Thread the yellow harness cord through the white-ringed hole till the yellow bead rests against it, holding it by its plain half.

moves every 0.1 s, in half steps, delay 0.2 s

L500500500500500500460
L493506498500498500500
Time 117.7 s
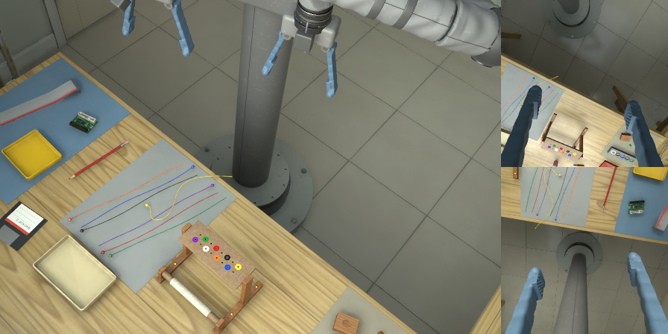C556 R464704458500600500407500537124e397655505 L538704435500600500593500463124e618659424

L482514496500494500460
L461532492500486500500
L438554487500478500500
L420574483500472500460
L410590480500470500460
L410598480498470501460
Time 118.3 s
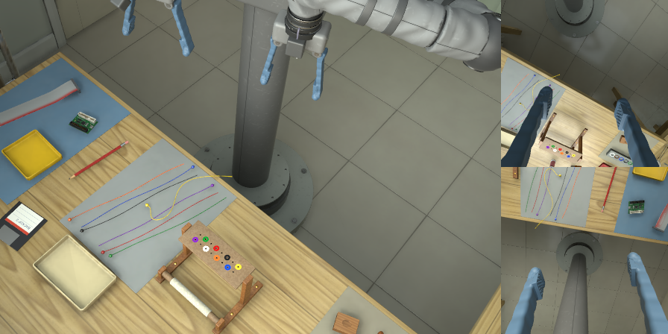C556 R464704458500600500407500537124e397655504 L532709433500600500595500470084e613661422

L414606482498470501460
L418610484500472503460
L422614483500474503468
L425614483500474503500e434582489
L428616484498474501500
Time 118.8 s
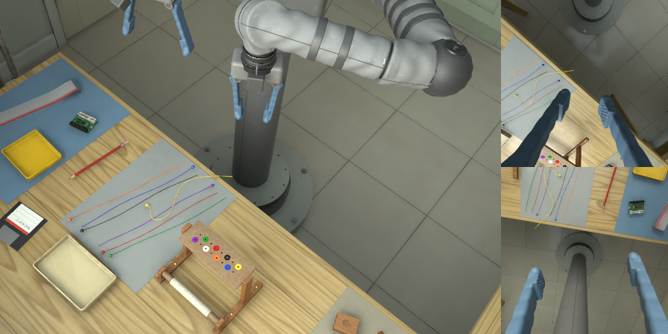C556 R464704458500600500407500537124e397655504 L512732429501600501600499493044e592675414

L429618485498476501500
L431620484498476501500
L434618485498478504500
L439616485498478504500
L449606488497482502500e456576515
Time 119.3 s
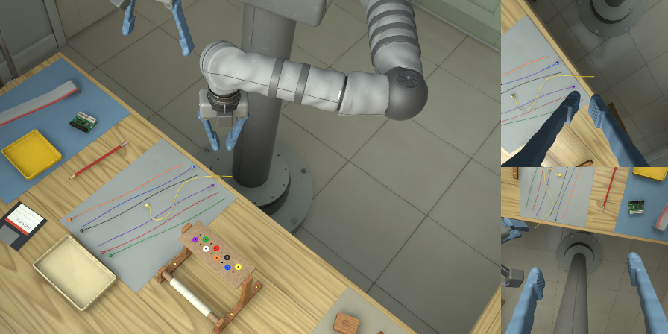C556 R464704458500600500407500537124e397655504 L497756426501600501599499511015e578691414

L464596492498488501500
L479574496498494501500
L490552497
L496528498
hold
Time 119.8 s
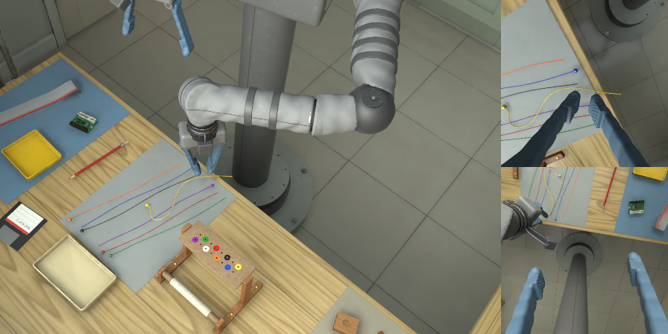C556 R464704458500600500407500537124e397655505 L489776424501600501598499521015e571702417

hold
hold
L502502499
L502508499500498500500
L502514499
L503522500
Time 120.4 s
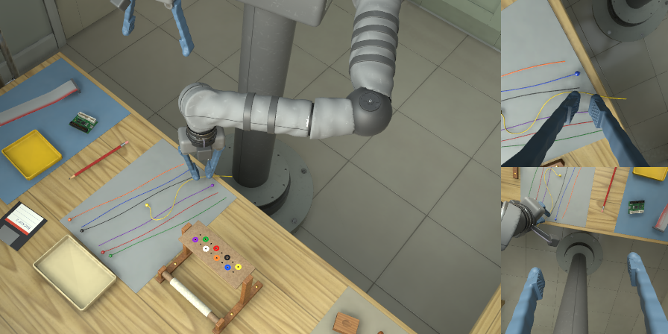C556 R464704458500600500407500537124e397655505 L488779424500600500598500521015e571705417

L503526500
L503526500
L500518500500498503500
L500510500
hold
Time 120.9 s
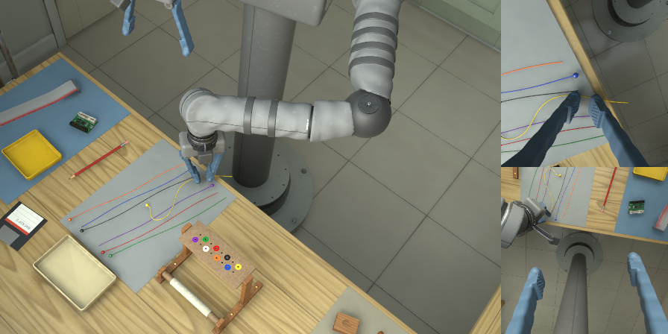C556 R464704458500600500407500537124e397655505 L489783424500600500598500522015e571707418

L500506500500500500500
hold
hold
L500506500500500500504
L500508500
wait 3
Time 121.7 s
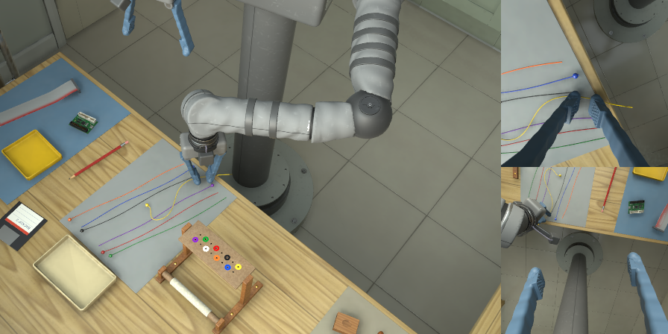C556 R464704458500600500407500537124e397655505 L489784424499600500597501523014e572708418

L501508502499500498492
L501510502499500498492
L501510502500500500492
L501510502502500499492
L501510502502500499495
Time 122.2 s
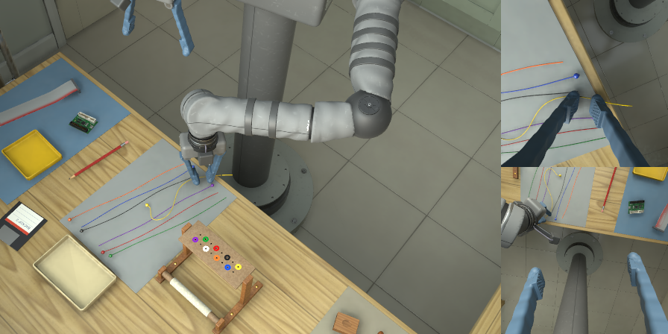C556 R464704458500600500407500537124e397655505 L489784424499600500597501523010e572708418

hold
hold
hold
L500506500
hold
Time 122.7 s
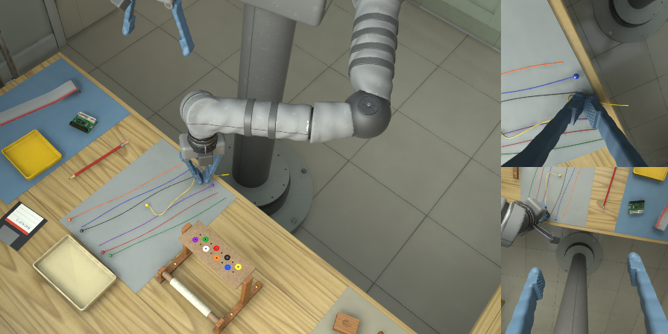C556 R464704458500600500407500537124e397655505 L489785424500600500597500523000e571708418

L500504500
hold
L500502500
L500500500
L500498500
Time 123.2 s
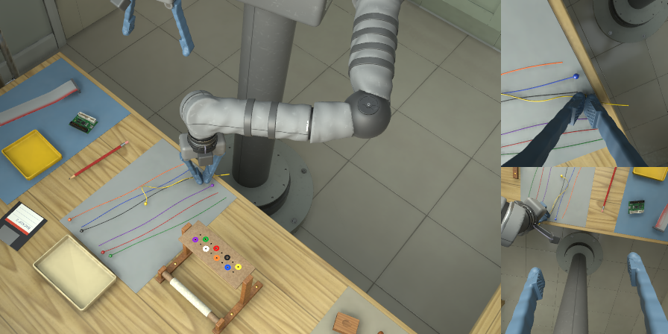C556 R464704458500600500407500537124e397655505 L489784424500600500597500523000e571708418

L500494500
L501486502
L502470499
L502450499
L500434500
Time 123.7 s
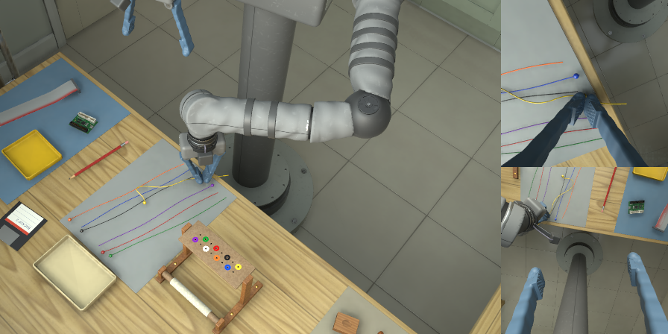C556 R464704458500600500407500537124e397655505 L489784424500600500597500523000e571707418

L500426500
L498434501e502468493
L500452500
L501474502500500500500
hold
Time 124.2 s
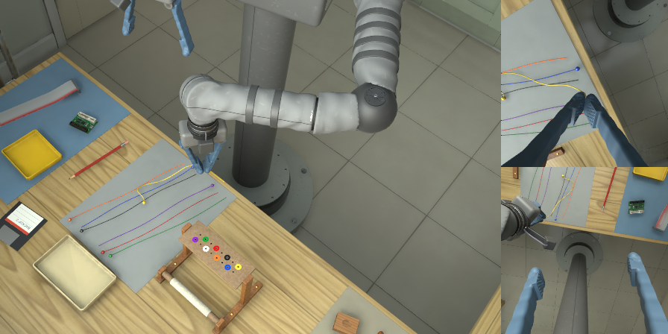C556 R464704458500600500407500537124e397655505 L489771424500600500597500523000e572699416

hold
hold
hold
hold
hold
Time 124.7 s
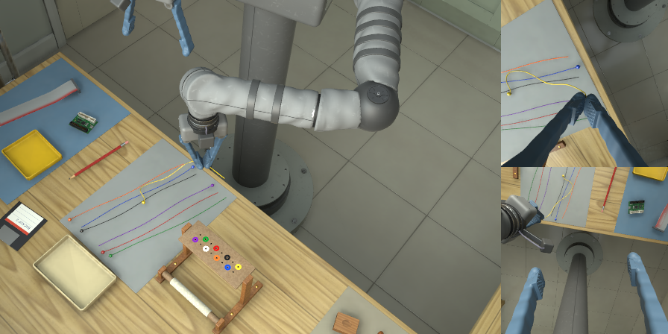C556 R464704458500600500407500537124e397655505 L489768424500600500597500523000e572698416

hold
hold
hold
hold
L490492497500498503500
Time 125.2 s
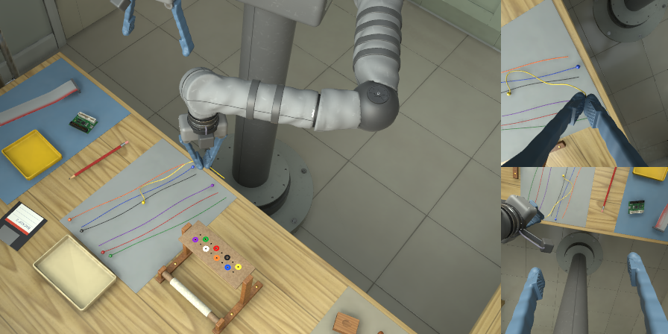C556 R464704458500600500407500537124e397655505 L489768424500600500597500523000e572698416

L481480494496498505500
L463460488496494511500
L448442484492490516500
L435422476491486524500
L429406468487484530500
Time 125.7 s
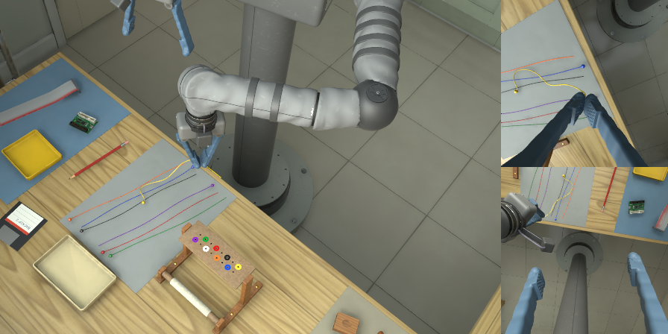C556 R464704458500600500407500537124e397655505 L486765423497600498597503524000e571697415

L432392459487482532500
L438384454488480534500e505476496
L453380450489480536500e516478495
L468376447489482536500e526480495
L484374445489484536500
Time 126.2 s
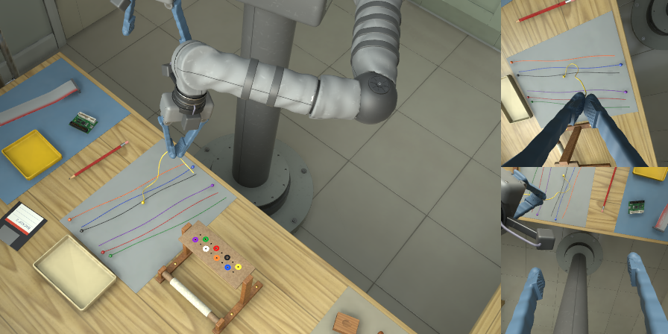C556 R464704458500600500407500537124e397655505 L471743415476596488590527535000e570691415

L497374445491484534500
L509374441492484533500
L516376438492484533500
L523384430494484535500
L527396422495484536500e558510501
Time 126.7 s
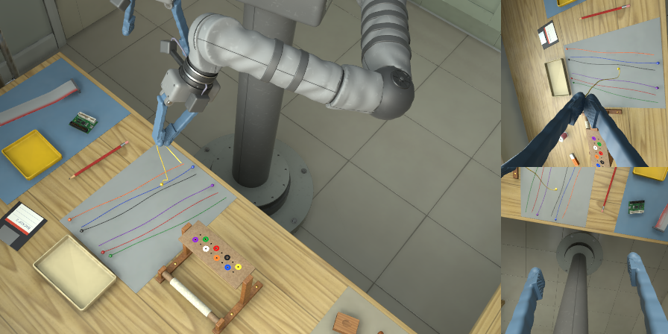C556 R464704458500600500407500537124e397655505 L469716403455586477575550543000e579685414

L532414409494484539500
L535432396494486539500
L538454384494486539500
L538470377497488540500
L537488375497488540500
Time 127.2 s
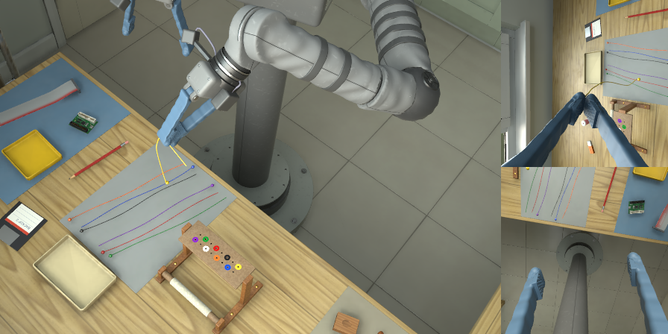C556 R464704458500600500407500537124e396655505 L475696385436570468554570548000e592690414

L535504379497488540500
L531528394497488540500
L527550412498488541500e528606534
L526580441499490538500e528618544
L524602469502490536500
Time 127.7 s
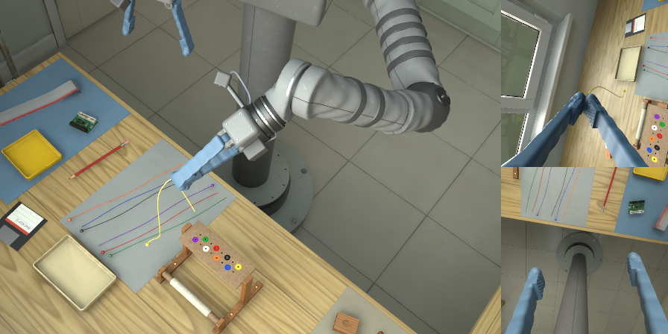C556 R464704458500600500407500537124e396655505 L482695363423552462531581550000e598701417

L527616500506492528500
L531620522508492521500
L532616533511492514500
L532608539510494510500
L526590531509496506500
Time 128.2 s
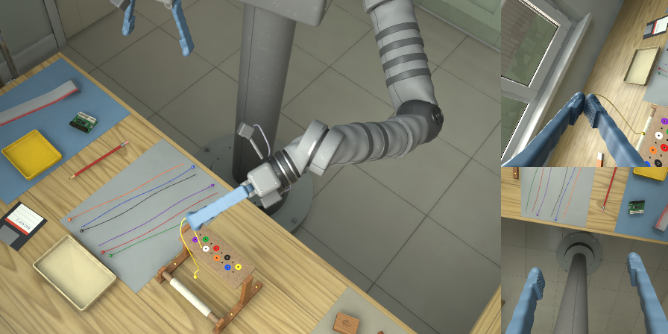C556 R464704458500600500407500537124e396655505 L488715356416534458508584554000e606724428

L520572523508498504500
L510548513
L504530505
hold
hold
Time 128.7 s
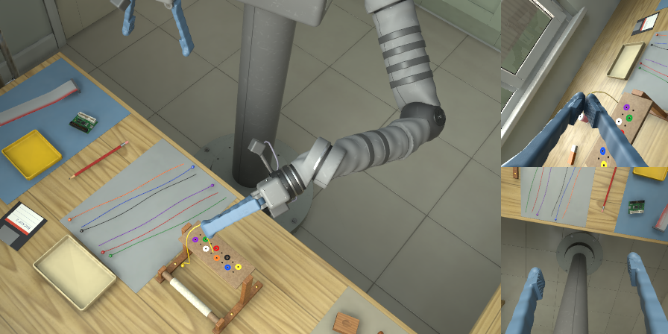C556 R464704458500600500407500537124e397655505 L493734362415533458501581559000e613735438

hold
hold
L500500500
hold
hold
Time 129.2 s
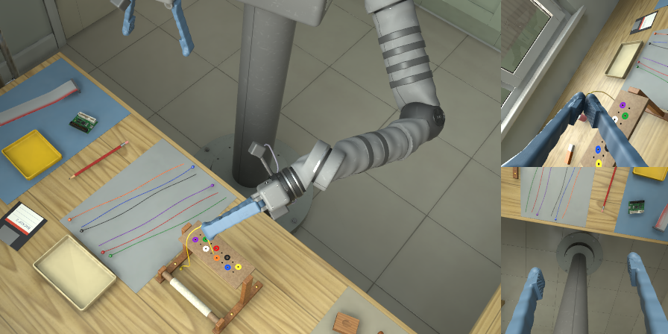C556 R464704458500600500407500537124e397655505 L493735362416533458502580559000e613735438

hold
hold
hold
hold
L498502501
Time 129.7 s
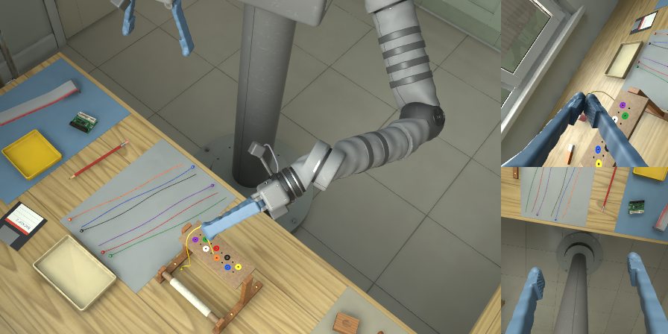C556 R464704458500600500407500537124e397655505 L493735362416533458502580559000e613735438

L498504504
L493506508
L490510513
L486512515
L485514516
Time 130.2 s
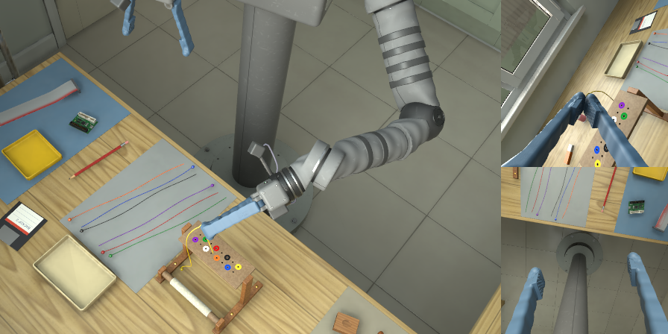C556 R464704458500600500407500537124e397655505 L492735363416533458502581559000e613735438

L486514515
L488514514
L491510512
L494506509
L496504505
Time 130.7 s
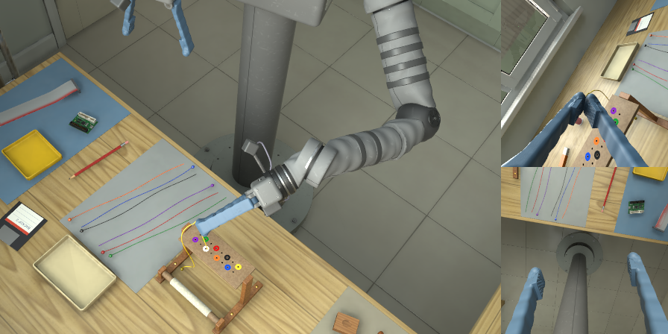C556 R464704458500600500407500537124e397655505 L489738366416533458502580559000e611738440

hold
hold
hold
hold
hold
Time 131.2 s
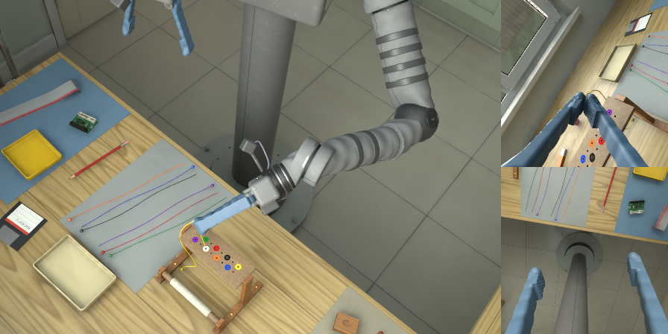C556 R464704458500600500407500537124e397655505 L489739367416533458502581559000e611738440

hold
hold
hold
hold
hold
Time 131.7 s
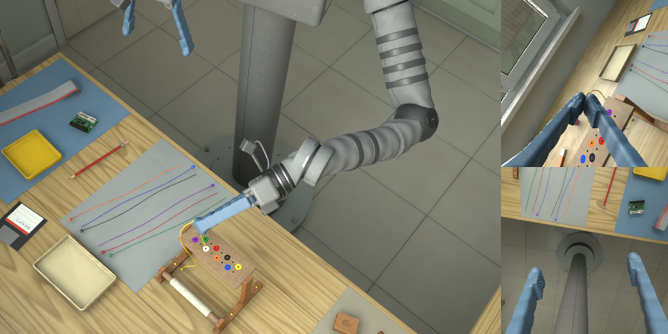C556 R464704458500600500407500537124e397655505 L489739367416533458502580559000e611738440

hold
hold
hold
L499500498
L499502498
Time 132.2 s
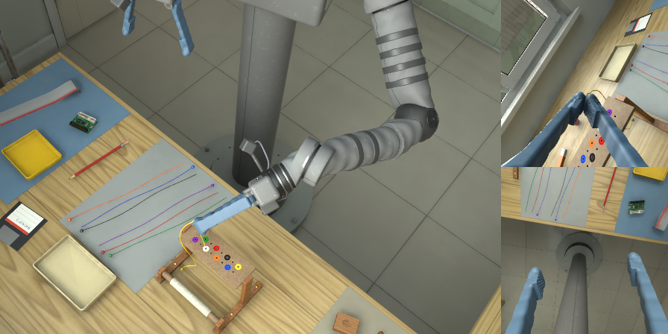C556 R464704458500600500407500537124e397655505 L489739367416533458502580559000e611738440

L500506497
L503508498
L505510494
L508510491
L512512486
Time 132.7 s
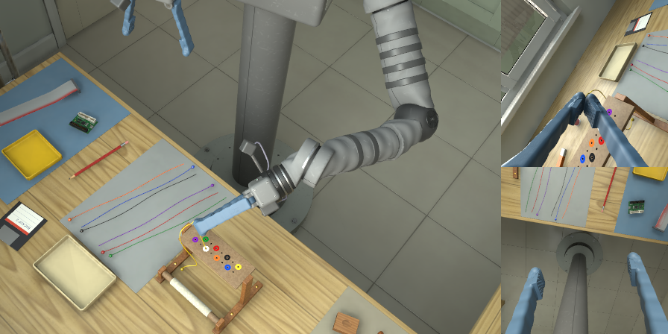C556 R464704458500600500407500537124e397655505 L489740367416533458502580559000e611738440

L514516485
L515520484
L513522488
L512524489e502510509
L510524490
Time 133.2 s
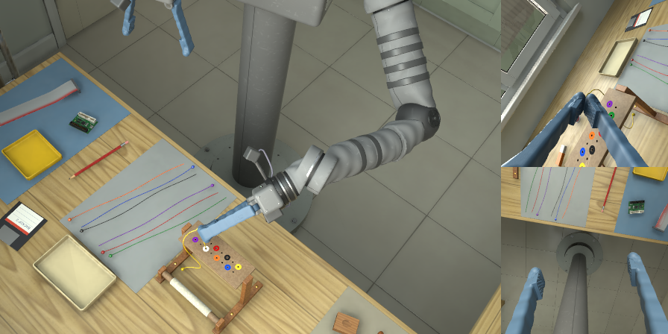C556 R464704458500600500407500537124e397655505 L491742364415533458502580559000e612738440

L507520492
L505514494
hold
hold
hold
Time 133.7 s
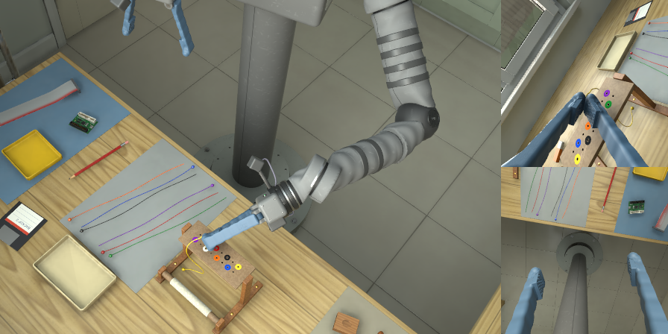C556 R464704458500600500407500537124e397655505 L493747362415533458502580559000e612739441

hold
hold
hold
hold
L500500500500500500513
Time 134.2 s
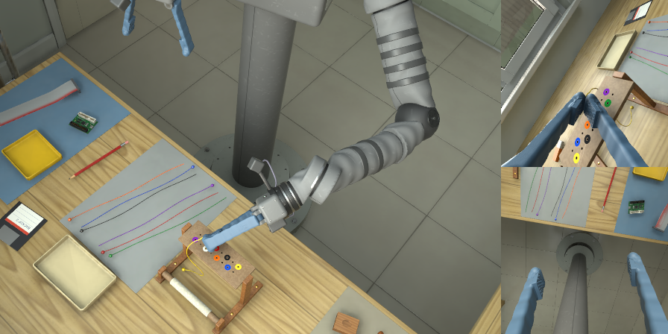C556 R464704458500600500407500537124e397655505 L493747362416533458502580559000e612739442

hold
hold
hold
L503500500
L508498504
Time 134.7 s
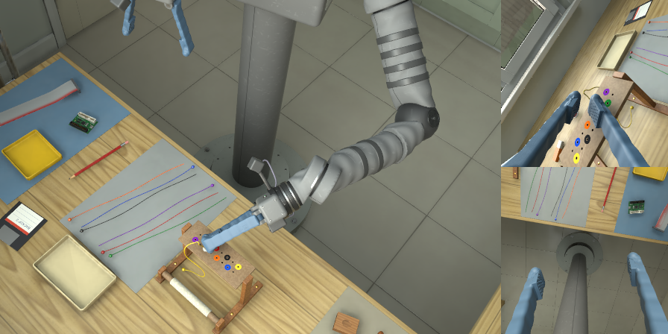C556 R464704458500600500407500537124e397655505 L493747362416533458502580559013e612739442

L518494507
L531488514
L541486522501498502503
L542488529505494506500
L534492529511490512504
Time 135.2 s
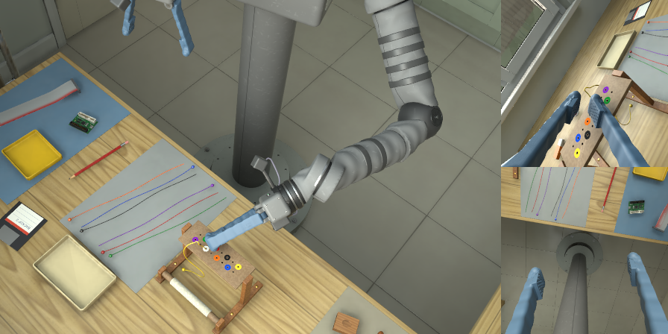C556 R464704458500600500407500537124e397655505 L496746363416533458502581559013e615739442

L522502529517486520500
L512508529524480525500
L506514531526478528500
L504514529527476530503
L505516526527476530500
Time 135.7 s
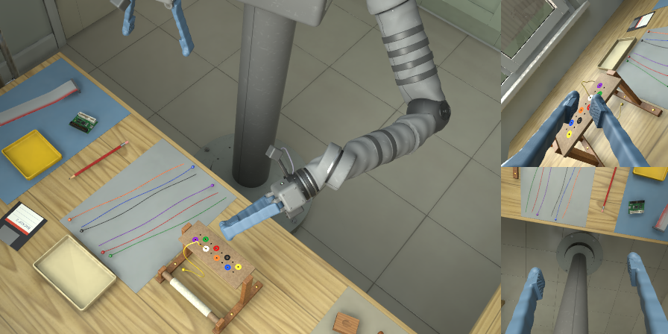C556 R464704458500600500407500537124e396655505 L502745369416529454489575566017e621743450

L504518525527474530500
L503520520529474528500
L504524515529474528500
L505530506529476528500
L505534504527476530500
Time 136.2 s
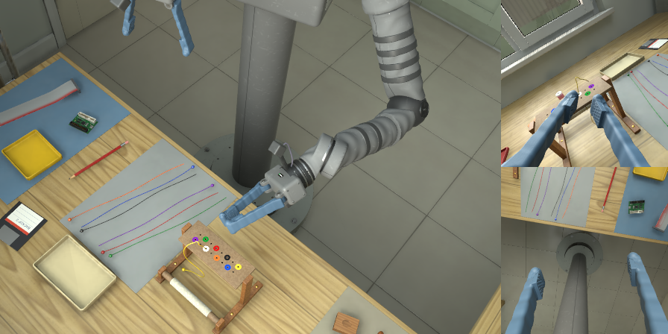C556 R464704458500600500407500537124e397655505 L503749375420522444463555575020e614757466

L504536502527474530500
L503536500526474528500
L498534494526474528500
L492532486528476527500
L482530476528476527500
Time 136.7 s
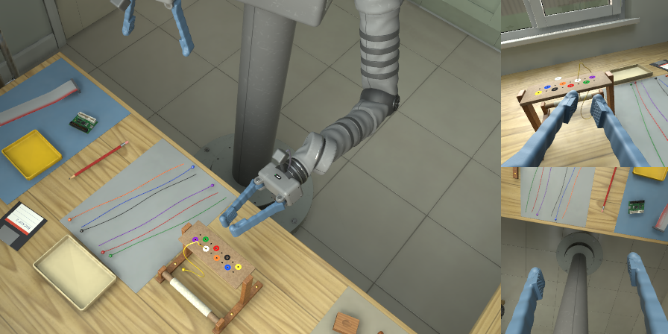C556 R464704458500600500407500537124e397655505 L504756376427517434438526574020e598769484

L473524468522480523500
L467516462516484518500
L467508462510490510500
L473504470506494505500
L482500479
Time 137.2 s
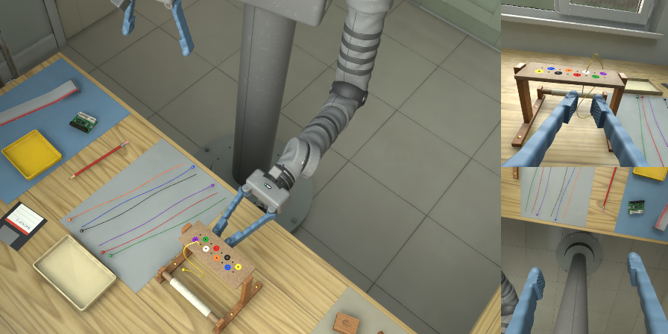C556 R464704458500600500407500537124e397655505 L500761371434517427426504568020e582772489

L492502489
hold
hold
hold
L496500495
